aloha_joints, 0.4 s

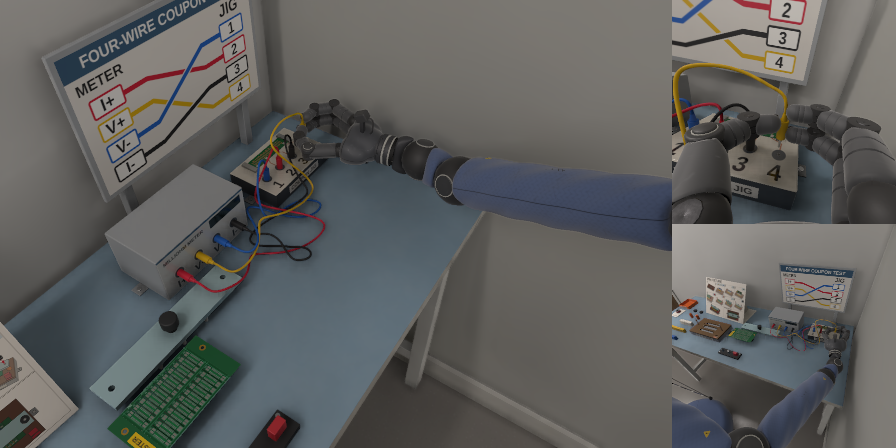R joints 38 61 -62 69 20 27 158, 979 -600 91, 90 44 0, 44 -89 11, 5, tips 0 -15 158, 15 12 159, -15 13 160. Torso joints 735. Base. Camera 230 -89 759, 53 -43 -73, -63 -78 0
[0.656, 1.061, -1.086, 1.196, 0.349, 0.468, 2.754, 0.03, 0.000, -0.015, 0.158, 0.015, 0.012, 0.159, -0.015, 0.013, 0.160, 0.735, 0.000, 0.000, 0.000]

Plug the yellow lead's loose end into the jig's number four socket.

[0.648, 1.054, -1.083, 1.180, 0.354, 0.480, 2.753, 0.00, 0.000, -0.011, 0.156, 0.015, 0.008, 0.157, -0.015, 0.008, 0.158, 0.735, 0.000, 0.000, 0.000]
